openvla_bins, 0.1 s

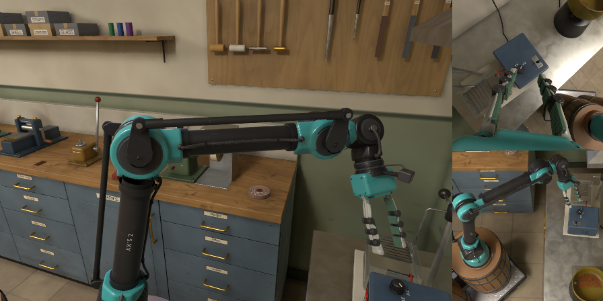R 364 206 660, 19 98 -10, -94 16 -29, 48. Camera 693, -1 -92 -38

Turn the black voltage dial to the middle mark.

132 132 131 130 126 130 106
